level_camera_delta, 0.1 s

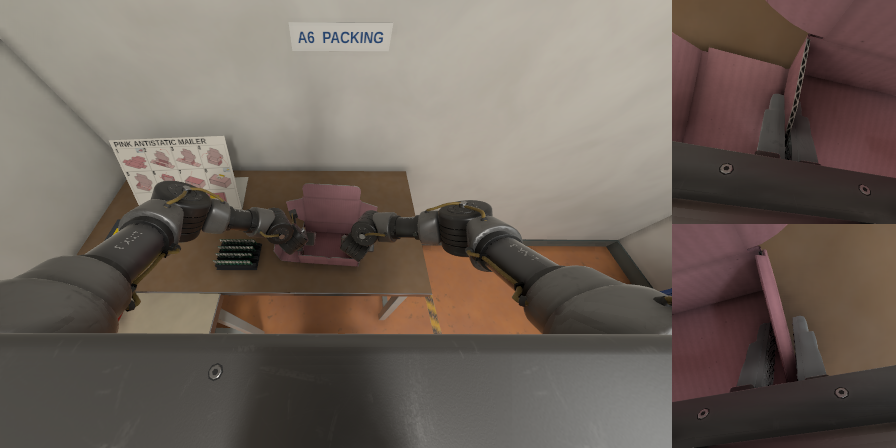R 88 786 414, 14 85 51, 99 -8 -13, 18. L -126 797 442, 3 86 51, 100 0 -7, 2. Base. Head 0 58. Camera 1619, 0 85 53, 100 0 0

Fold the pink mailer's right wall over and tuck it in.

R506509504501502497496 L499509501504500500498 B500500500
